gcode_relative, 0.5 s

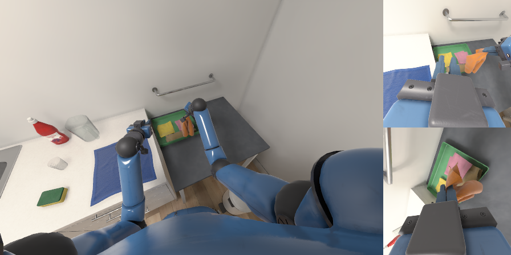R 694 -96 1022, 59 16 -79, -48 -72 -50, 6. L 560 141 1126, 88 -13 -46, -15 -99 0, 16. Base. Head -10 52. Camera 104 -13 1630, 60 -11 -79, -17 -98 0

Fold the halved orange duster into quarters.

T1 G91 G1 X41.2 Y20.6 Z14.9 A12.2 B-2.9 C-10.9 S5.5
